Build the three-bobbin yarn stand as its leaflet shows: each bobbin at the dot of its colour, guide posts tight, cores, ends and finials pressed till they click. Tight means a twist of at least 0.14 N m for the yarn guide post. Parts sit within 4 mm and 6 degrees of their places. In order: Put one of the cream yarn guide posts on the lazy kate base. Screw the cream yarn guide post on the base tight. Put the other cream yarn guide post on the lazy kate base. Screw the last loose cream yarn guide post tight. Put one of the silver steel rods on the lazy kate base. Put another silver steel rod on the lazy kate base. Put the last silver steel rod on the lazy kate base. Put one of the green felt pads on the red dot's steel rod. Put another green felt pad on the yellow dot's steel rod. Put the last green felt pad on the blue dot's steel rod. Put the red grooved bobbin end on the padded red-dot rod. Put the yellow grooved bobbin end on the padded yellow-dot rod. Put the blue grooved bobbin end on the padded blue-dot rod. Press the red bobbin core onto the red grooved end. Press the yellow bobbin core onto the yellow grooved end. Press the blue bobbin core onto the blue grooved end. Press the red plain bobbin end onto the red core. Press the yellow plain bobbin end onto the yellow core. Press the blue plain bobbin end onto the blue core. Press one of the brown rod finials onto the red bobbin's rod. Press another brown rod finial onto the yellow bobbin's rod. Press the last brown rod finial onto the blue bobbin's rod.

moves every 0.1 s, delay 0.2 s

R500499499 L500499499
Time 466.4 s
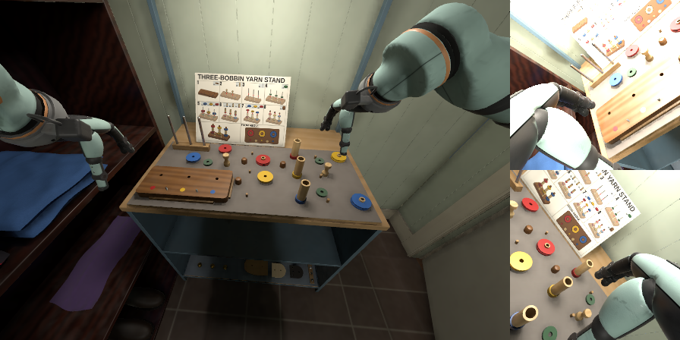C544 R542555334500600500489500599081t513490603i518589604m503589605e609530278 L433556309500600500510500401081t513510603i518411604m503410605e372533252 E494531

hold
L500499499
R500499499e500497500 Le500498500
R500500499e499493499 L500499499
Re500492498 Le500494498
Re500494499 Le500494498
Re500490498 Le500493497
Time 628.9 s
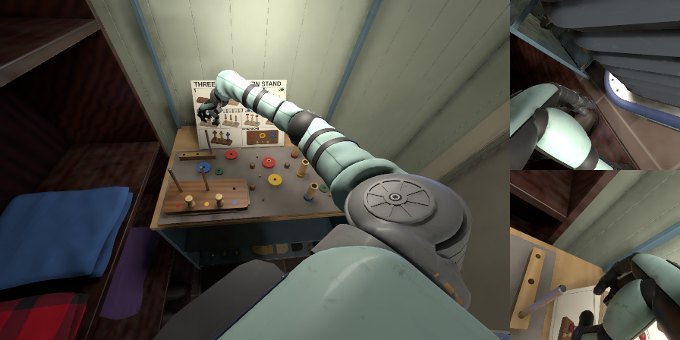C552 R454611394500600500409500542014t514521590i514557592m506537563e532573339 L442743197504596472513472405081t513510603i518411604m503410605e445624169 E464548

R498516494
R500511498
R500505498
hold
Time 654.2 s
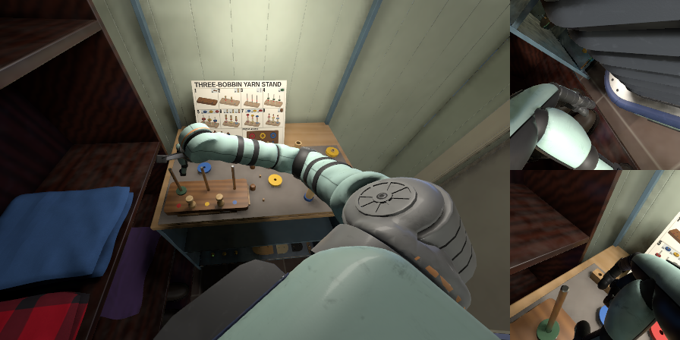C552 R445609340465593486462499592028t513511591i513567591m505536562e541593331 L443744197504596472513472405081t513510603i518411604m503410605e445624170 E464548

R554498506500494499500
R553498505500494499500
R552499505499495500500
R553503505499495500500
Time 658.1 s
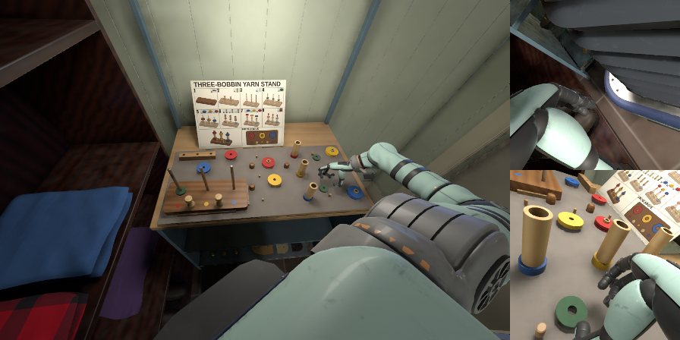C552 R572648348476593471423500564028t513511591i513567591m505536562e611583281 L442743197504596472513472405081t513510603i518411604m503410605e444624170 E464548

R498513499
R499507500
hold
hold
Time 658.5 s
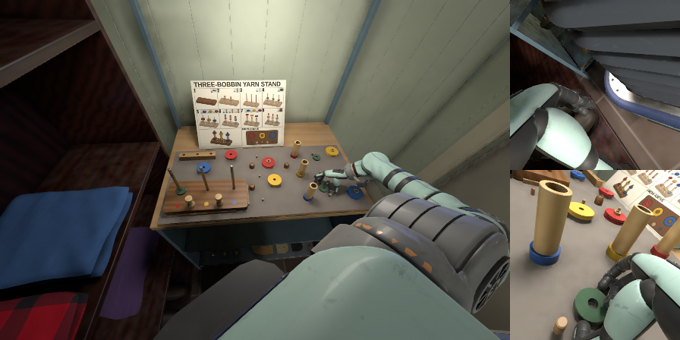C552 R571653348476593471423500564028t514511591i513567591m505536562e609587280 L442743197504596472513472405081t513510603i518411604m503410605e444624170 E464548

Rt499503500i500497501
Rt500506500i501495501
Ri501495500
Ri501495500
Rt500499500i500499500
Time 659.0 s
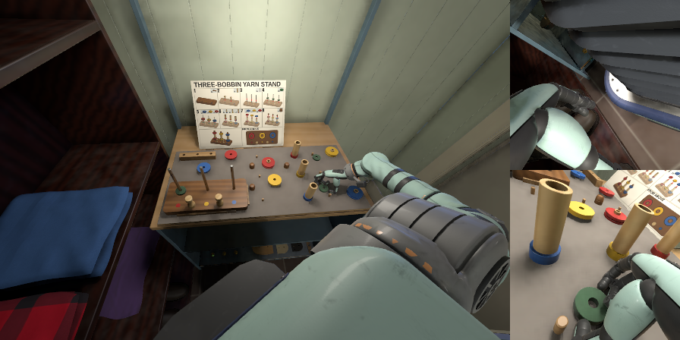C552 R571653348476593471423500564023t514514591i514564592m505536562e609587281 L442743197504596472513472405081t513510603i518411604m503410605e444624170 E464548

Rt499500499i500497499m500500499
Rt499504499i500494498m500500497
Rt500506499i501493498
R500498500m500500497
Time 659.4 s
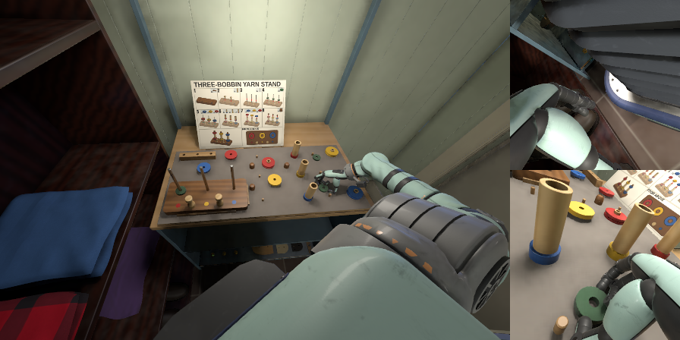C552 R571653348476593471423500564021t514515590i514562591m505536561e609587280 L442743197504596472513472405081t513510603i518411604m503410605e444624170 E464548

R500497500t500508499i501492498m500500497
R499496500t500505499i501494499
R498493500t500503500i500496500m500500497
R497482500t500503499
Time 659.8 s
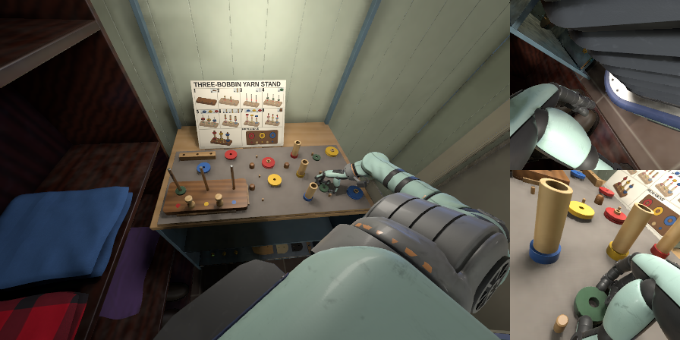C552 R571652348476593471423500564020t514516591i514561591m505536557e609587280 L442743197504596472513472405081t513510603i518411604m503410605e444624170 E464548

R494470502500499500500
R485463506500496500500m500501499
R475459510500492500500t500504499i501494498m500501498
R466462513500490500500t500505499
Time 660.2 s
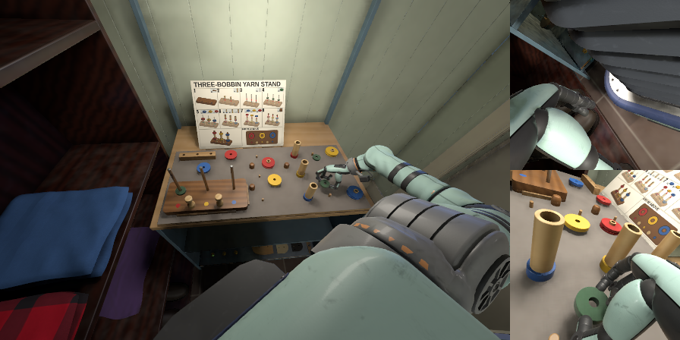C552 R568641349477593471422500562020t514516591i514562592m505537555e612580282 L442743197504596472513472405081t513510603i518411604m503410605e444624170 E464548

R459468515500488501500t500506499i501493498
R454477515500486501500t500505499i501494498m500500499
R450485514500486500500t500506499i501493498
R448488512500485500500t500507498i501492497
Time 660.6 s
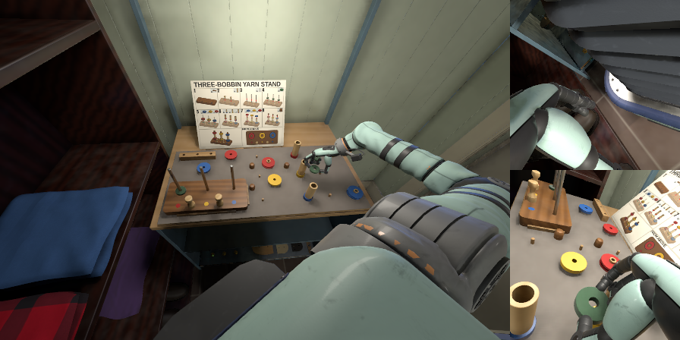C552 R551628355483593467411500547021t514516591i514561592m505537554e609574296 L442743197504596472513472405081t513510603i518411604m503410605e444624170 E464548

R447488510500484501500
R446488508500484501500
R446489506500485500500
R446489503501484500500
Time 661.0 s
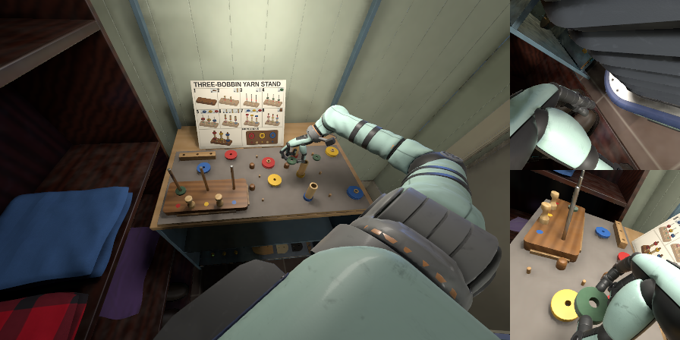C552 R529623360491593463403500524020t514516591i514561592m505537553e596576313 L442743197504596472513472405081t513510603i518411604m503410605e444624170 E464548

R446489500501484501500
R446489498500484501500
R446488496500484500500
R446488493501484500500
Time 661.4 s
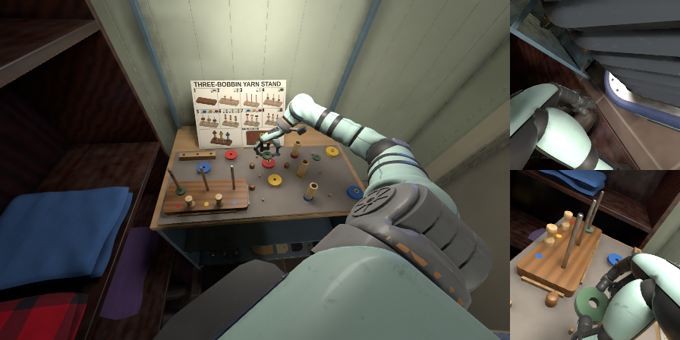C552 R505619361501593462400500499020t514516591i514561591m505537553e577580327 L442743197504596472513472405081t513510603i518411604m503410605e445624170 E464548

R447488491501484501500
R447488489501484501500
R448488486501484500500
R450489484500485500500
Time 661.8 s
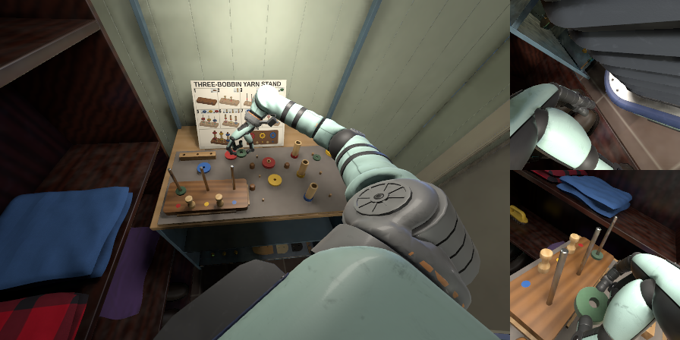C552 R482614358510593464404500473020t514516591i514561591m505537553e555580336 L442743197504596472513472405081t513510603i518411604m503410605e445624170 E464548

R452489483500485501500
R457490483501487501500
R463492483501489500500
R471494485501491500500
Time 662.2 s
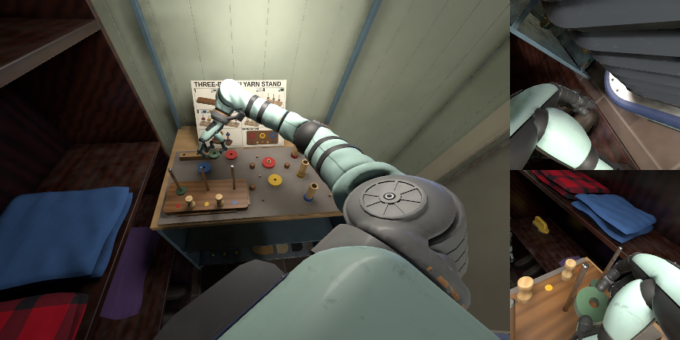C552 R459610350519593467413500450020t514516591i514561591m505537553e532576338 L443743197504596472513472405081t513510603i518411604m503410605e445624170 E464548

R479495489501493501500
R489497494500496501500
Rt501506498i501493498
Rt501504499i501496499
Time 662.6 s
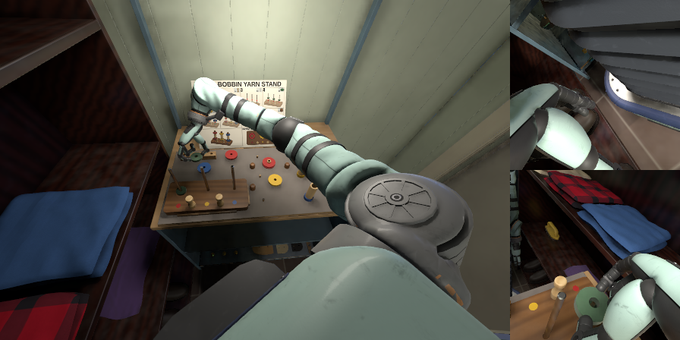C552 R451609347522593469418500443020t514516591i514561591m505537553e520574337 L443743197504596472513472405081t513510603i518411604m503410605e445624170 E464548

Rt500503499
R501498499m500500501
Ri500496499
R503499495
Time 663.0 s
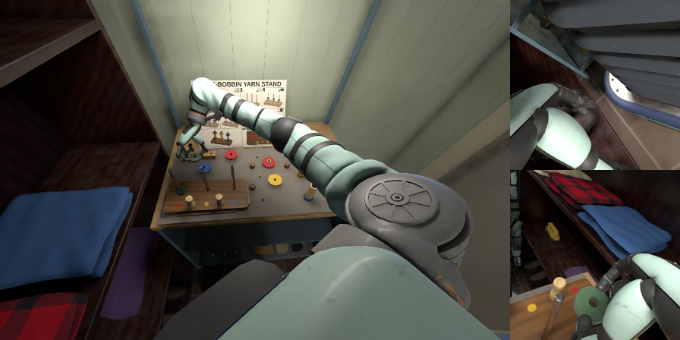C552 R451609346521593469418500443020t514516591i514561592m505537553e520574337 L442743197504596472513472405081t513510603i518411604m503410605e445624170 E464548

R509499489
R512500486
R511501486
R507502489t500504499i501494498
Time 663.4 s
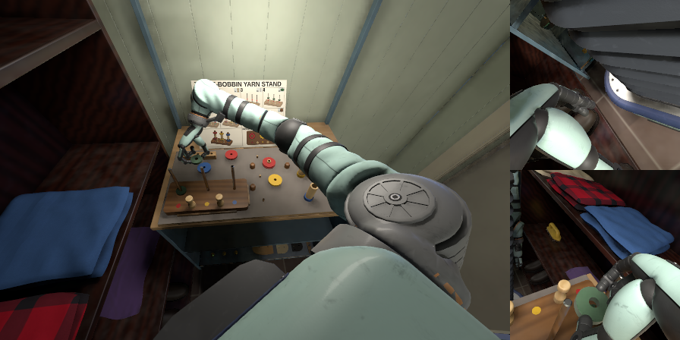C552 R454609343521593470418500443020t514516591i514561592m505537554e526576337 L443743197504596472513472405081t513510603i518411604m503410605e445624170 E464548

R504503493t500505499m500500499
R502504496t500504499
R501504498t500503499i501496499
R501505499m500500501
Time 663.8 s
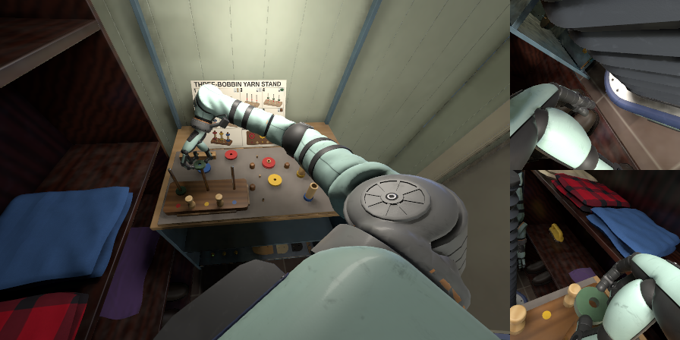C552 R456611340521593469418500443020t514516591i514561591m505537553e529579337 L442743197504596472513472405081t513510603i518411604m503410605e445624170 E464548

R501508499
R500507499i500496499
hold
hold
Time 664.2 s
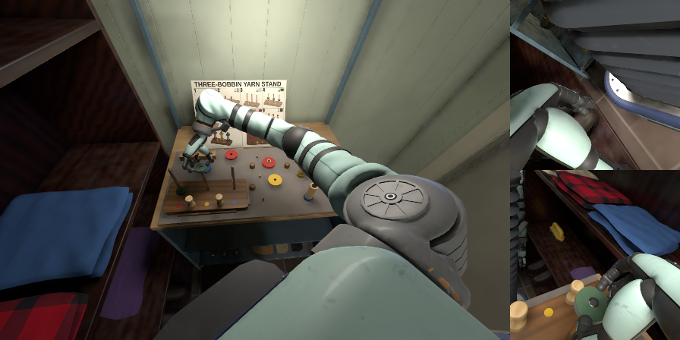C552 R456615340521593469418500443020t514516591i514561592m505537554e529580336 L442743197504596472513472405081t513510603i518411604m503410605e445624170 E464548

hold
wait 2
R502498499
hold
hold
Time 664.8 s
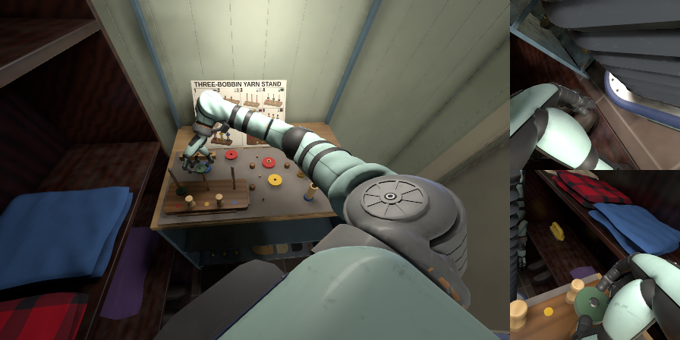C552 R456615340521593469418500443021t514516591i514561592m505537554e529580336 L442743197504596472513472405081t513510603i518411604m503410605e445624170 E464548

R501499499
hold
R501500499
R501511499
R501524499
R500533499
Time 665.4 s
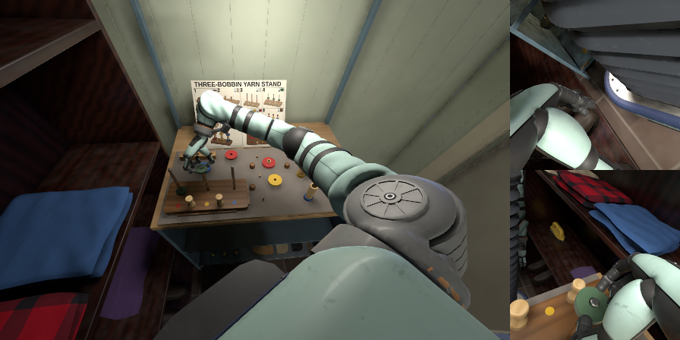C552 R456617340521593469418500443021t514516591i514561592m505537554e529582336 L442743197504596472513472405081t513510603i518411604m503410605e445624170 E464548

R500537499
R500536499t500504499i501495499
R500532499t500505499i501494498m500500499
R500526499i501493498
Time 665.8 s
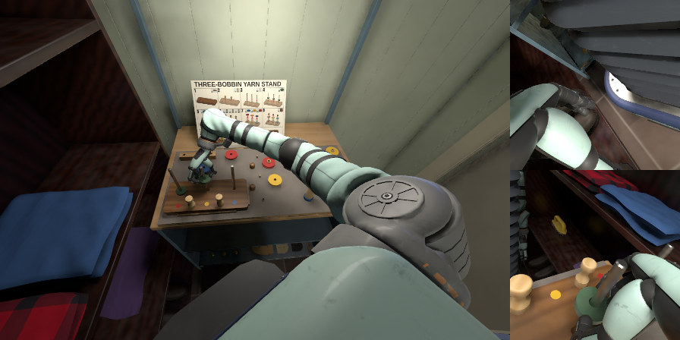C552 R456633339521593469418499443021t514516591i514561592m505537554e526589332 L442743197504596472513472405081t513510603i518411604m503410605e445624170 E464548

R500521499t500506498
R501517499t500507498i501492497
R501512499
R500505500t500505498i501494498
